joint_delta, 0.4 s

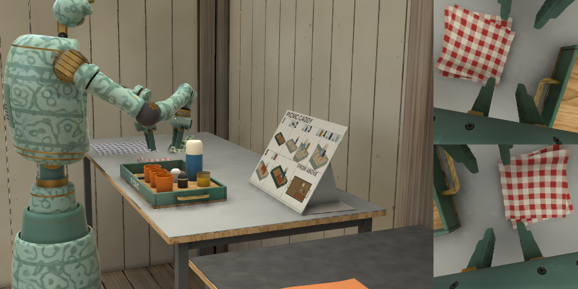R joints 59 18 -54 81 115 -141 -77, 485 -121 89, -20 2 -98, -2 100 2, 35. L joints 66 -10 -84 86 90 -124 134, 381 -123 88, 20 2 -98, 2 -100 -2, 33. Torso joints 340. Base. Camera -256 -2447 556, 36 91 -19, 93 -37 0

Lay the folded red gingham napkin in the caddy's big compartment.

R513500489498517492514500 L503511504520504500500500 B500500500
